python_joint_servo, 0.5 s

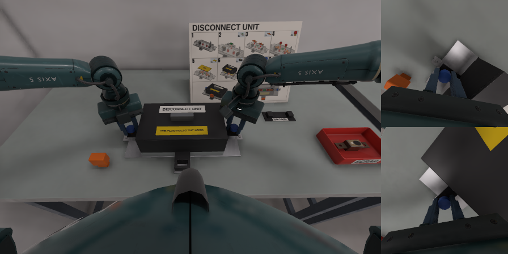R joints 101 36 -114 103 -85 71 96, 446 -146 47, -1 0 -100, 52 86 0, 26. L joints 99 45 -113 107 -88 73 -96, 441 198 46, 0 0 -100, 41 -91 0, 26. Torso joints 401. Base. Head 0 50. Camera 106 0 459, 64 0 -77, 0 -100 0
right.servo_j([1.764, 0.622, -1.995, 1.802, -1.476, 1.235, 1.674])
right.gripper.move(0.026)
left.servo_j([1.737, 0.788, -1.964, 1.860, -1.535, 1.276, -1.673])
left.gripper.move(0.026)
torso.move(0.401)
base.move(0.000, 0.000, 0.000)
head.move(-0.001, 0.873)

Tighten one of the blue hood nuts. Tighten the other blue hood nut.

right.servo_j([1.790, 0.603, -2.032, 1.793, -1.452, 1.220, 2.652])
right.gripper.move(0.016)
left.servo_j([1.730, 0.781, -1.955, 1.853, -1.540, 1.291, -2.660])
left.gripper.move(0.016)
